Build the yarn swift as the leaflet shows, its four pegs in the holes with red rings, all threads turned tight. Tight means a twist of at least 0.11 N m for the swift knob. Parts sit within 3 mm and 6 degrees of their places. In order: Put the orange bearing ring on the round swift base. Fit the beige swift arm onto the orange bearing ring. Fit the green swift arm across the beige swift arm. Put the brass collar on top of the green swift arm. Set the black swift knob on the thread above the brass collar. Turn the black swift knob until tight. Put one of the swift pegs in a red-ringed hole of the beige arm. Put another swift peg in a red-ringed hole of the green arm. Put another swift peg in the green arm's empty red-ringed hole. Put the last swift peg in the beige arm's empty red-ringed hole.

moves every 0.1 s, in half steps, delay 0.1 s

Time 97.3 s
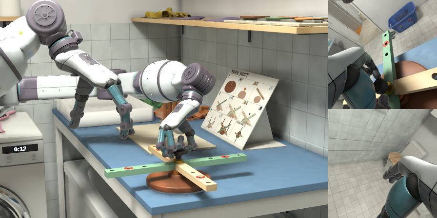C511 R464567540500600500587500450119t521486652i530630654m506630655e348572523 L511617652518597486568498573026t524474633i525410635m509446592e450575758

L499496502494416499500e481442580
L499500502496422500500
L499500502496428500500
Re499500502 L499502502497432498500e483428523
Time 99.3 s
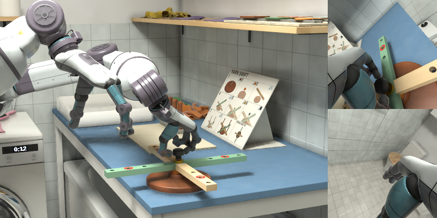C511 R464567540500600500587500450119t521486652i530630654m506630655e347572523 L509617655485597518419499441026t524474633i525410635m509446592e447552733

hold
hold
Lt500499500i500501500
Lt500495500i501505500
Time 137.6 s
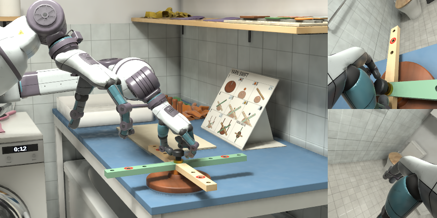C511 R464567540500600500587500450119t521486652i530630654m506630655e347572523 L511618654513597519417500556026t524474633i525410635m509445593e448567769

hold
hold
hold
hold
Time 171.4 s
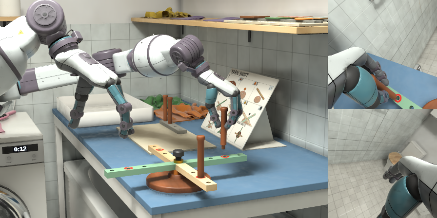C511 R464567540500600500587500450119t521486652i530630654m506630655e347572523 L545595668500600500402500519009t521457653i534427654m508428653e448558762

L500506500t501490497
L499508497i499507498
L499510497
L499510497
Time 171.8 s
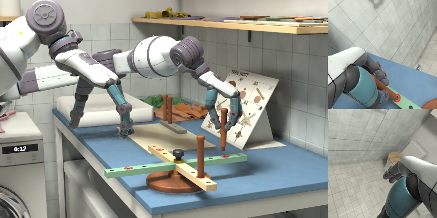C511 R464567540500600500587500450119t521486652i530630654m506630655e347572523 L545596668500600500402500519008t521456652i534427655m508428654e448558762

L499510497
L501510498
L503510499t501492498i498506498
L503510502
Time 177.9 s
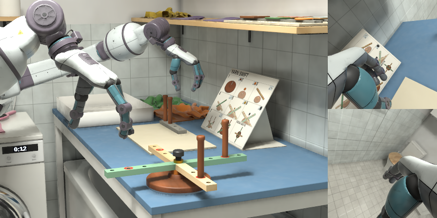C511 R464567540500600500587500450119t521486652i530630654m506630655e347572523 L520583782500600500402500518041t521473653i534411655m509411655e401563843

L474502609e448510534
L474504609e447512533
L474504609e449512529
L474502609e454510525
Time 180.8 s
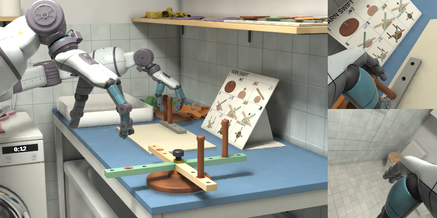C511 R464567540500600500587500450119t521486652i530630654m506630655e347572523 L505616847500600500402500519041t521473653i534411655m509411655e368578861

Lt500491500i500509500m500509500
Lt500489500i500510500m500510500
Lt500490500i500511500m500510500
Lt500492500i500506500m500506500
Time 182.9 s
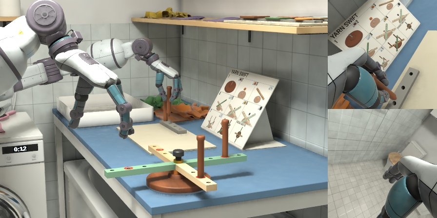C511 R464567540500600500587500450119t521486652i530630654m506630655e347572523 L503603840500600500402500519008t522456652i533427654m508429654e369574861

L484490393499504502500e508490498
L483494391
L483490391500504500500t501486496
L483492391500506500500
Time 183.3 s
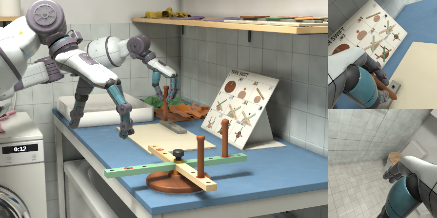C511 R464567540500600500587500450119t521486652i530630654m506630655e348572523 L500600817500600500402500521007t522456652i534428654m509429654e371573860

L485492392500506500500
L483494391497506501500t501487496e528490489
L482494392497508501500t501488496m500505498e529488487
L482492392499508502500i498508497m500504498e539486482
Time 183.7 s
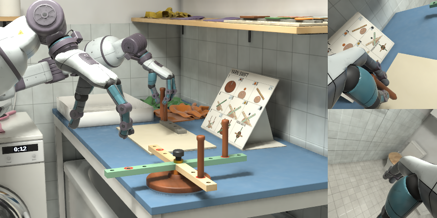C511 R464567540500600500587500450119t521486652i530630654m506630655e347572523 L496598794500600500403500525008t522456652i534428654m509429654e376572858

L483492391500506500500t501489496
L485492392500506500500
L484494393499508502500
Re499500502 L483492391497508501500t501486496i498509497m500505498e551486471
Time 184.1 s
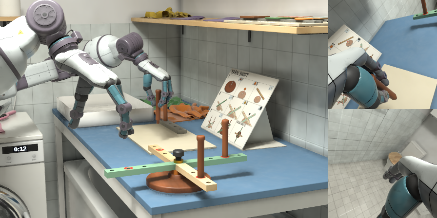C511 R464567540500600500587500450119t521486652i530630654m506630655e347571523 L492597771500600501404500529008t521457652i534428654m509429654e385570854

L483494391498506499500t501484495m500506498e553482467
L482492392500506500500i498510497e556480464
L482492392500508500500
L483492391500506500500t501486495
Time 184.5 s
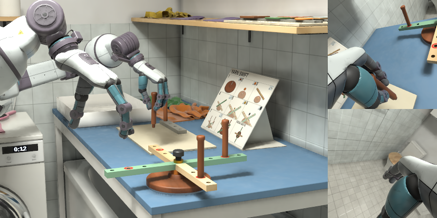C511 R464567540500600500587500450119t521486652i530630654m506630655e347572523 L489595748500600500406500534008t521456652i534428654m509429654e397566847

L483496391499506502500t501487496i498509497m500505498
Re500502500 L483492391499506502500e562480447
L482492392498508499500t501488496i498508497m500504498e559476443
L482490392498508499500e560480438
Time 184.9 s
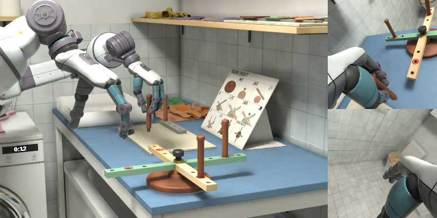C511 R464567540500600500587500450119t521486652i530630654m506630655e347571523 L485594725499600500408499538008t521456652i534428655m509429654e410563836

L482492392500506500500t501489497e561482432
L485494392500506500500e559478428
L485494392498506499500t501488496i499508497
L483492391498506499500
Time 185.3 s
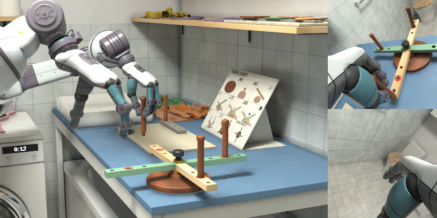C511 R464567540500600500587500450119t521486652i530630654m506630655e347572523 L481592702499600500410499543008t521457652i533428654m509429654e423558822

L481492391500508500500e552482417
L482494392500508500500e547476414
L482492392e543478412
L482492392498504499500e540482409
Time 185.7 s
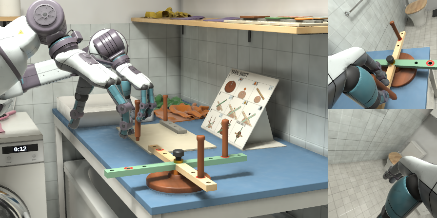C511 R464567540500600500587500450119t521486652i530630654m506630655e347571523 L477591679499600501412499547008t521457652i534428654m509429654e434554804

L483492391498504499500t501487496i498508497e537482403
L483494391498504499500e532480404
L484496393
L484506405498502499500
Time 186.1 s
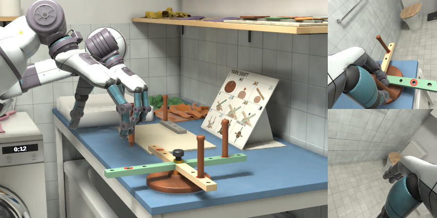C511 R464567540500600500587500450119t521486652i530630654m506630655e347572523 L474589656499600500413499550008t521456652i534428654m509429654e442550784

L486518421m499505498
L492530453i498509497
L497534482t501486496
L501524498
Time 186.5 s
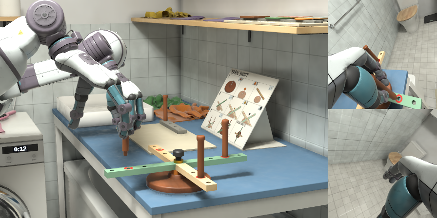C511 R464567540500600500587500450119t521486652i530630654m506630655e347571523 L471592639500600500414499550008t521456652i534428654m509429654e446551768

hold
hold
Lt502488496
hold
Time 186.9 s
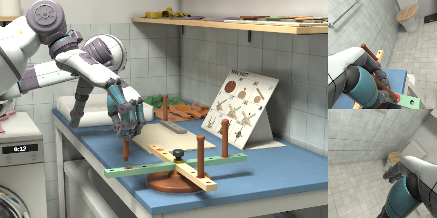C511 R464567540500600500587500450119t521486652i530630654m506630655e347571523 L471595639500600500414500550008t521456652i534428654m508429654e446553768

L500504500t501489496i498508497m500504498e499496497
L500510500e499496502
L501512498e500500500
L501512498t502486496i499509497m500505498e502508497
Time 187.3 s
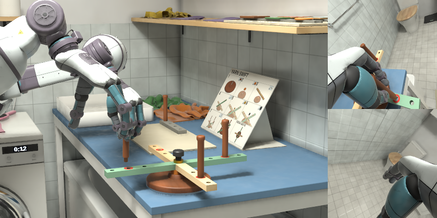C511 R464567540500600500587500450119t521486652i530630654m506630655e347571523 L471596639500600500414500550008t521457652i533428654m508429654e446552768

L503510499t502484495i498510497e502508497
L504510500e501506498
L504510500
L504512500t502485495
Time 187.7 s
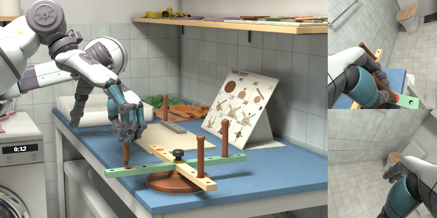C511 R464567540500600500587500450119t521486652i530630654m506630655e347571523 L471598638500600500414500550008t521456652i533428655m509429654e446553768

L506508501t502486496
L506512501t501487496
L504512500i499509496m500504498
L503512499
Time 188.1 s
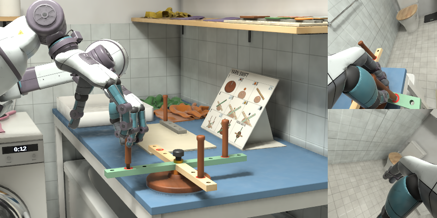C511 R464567540500600500587500450119t521486652i530630654m506630655e348572523 L472601639500600500414500550008t521456652i533428655m509429654e447555768

L500510500t502488496i499508497
L497510501
L497510501t502486496i498509497m500505498
L500510500
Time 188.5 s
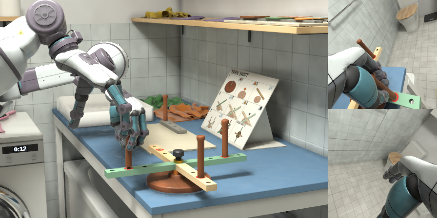C511 R464567540500600500587500450119t521486652i530630654m506630655e348572523 L473603639500600500414500550008t521456652i534428654m509428654e447557768

L500506500
hold
hold
L500500500t501490497i498507498m500504499
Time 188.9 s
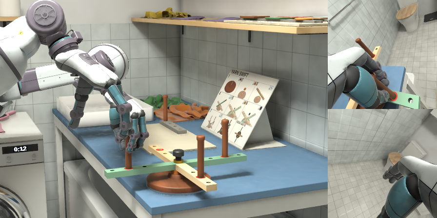C511 R464567540500600500587500450119t521486652i530630654m506630655e347572523 L472605639500600500414500550008t521456652i534428654m509428654e447557768

Lt500497499i499502499m500501499
Lt500501500i500500499m500500499
Li500499500m500499500
Lm500499500
Lt500501500i500499500m500499500
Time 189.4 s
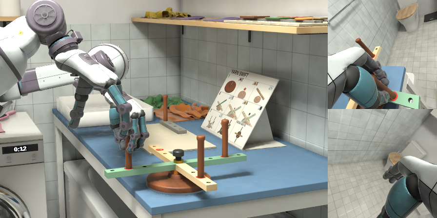C511 R464567540500600500587500450119t521486652i530630654m506630655e347572523 L473605639500600500414500550011t521458653i534426654m509427654e447557768

Lt500503500i500497500m500497500
Lt500508500i500492500m500491500
Lt500511500i500489500m500488500
Lt500512500i500489500m500488500
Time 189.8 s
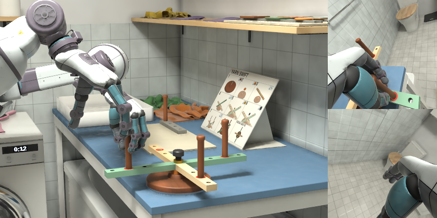C511 R464567540500600500587500450119t521486652i530630654m506630655e347572523 L473605639500600500414500550023t521463653i534420654m509420654e447557768

hold
hold
Lt500501501i499499500m500499501
hold
hold
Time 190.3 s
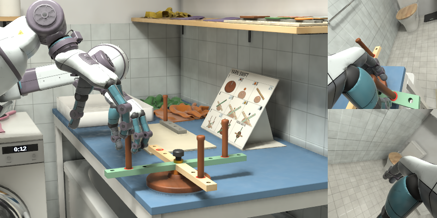C511 R464567540500600500587500450119t521486652i530630654m506630655e347572523 L473605639500600500414500550042t521473653i534411654m509411654e447557768

hold
L500482500
L500460500e495474497
L500436500e493460493
L500420504e490456496
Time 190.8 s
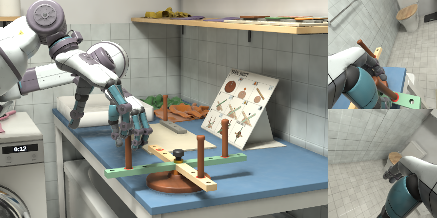C511 R464567540500600500587500450119t521486652i530630654m506630655e347572523 L473602639500600500414500550042t521473653i533411654m509411655e447555768

L502412523502500501500e487458513
L504416547e482462536
L509442576500500500500e479482567
L511472599e475498588
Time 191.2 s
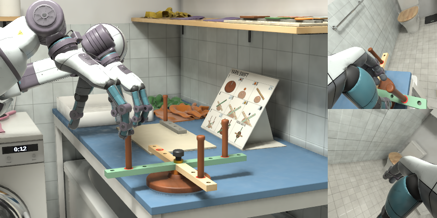C511 R464567540500600500587500450119t521486652i530630654m506630655e347572523 L473583643500600500414500551042t521473653i533411654m509411655e444546771

L514492610e472510598
L514500610e469520599
L513504607e466524596
L512504606e462522592
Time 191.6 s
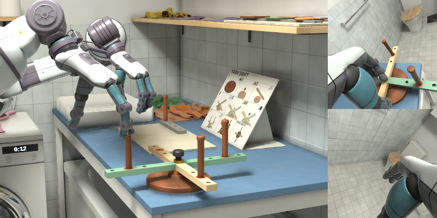C511 R464567540500600500587500450119t521486652i530630654m506630655e347571523 L476580665500600500414500550042t521473653i533411654m509411655e438548791

L513502607e456516590
L512502609
L512502609
L512502609502500501500
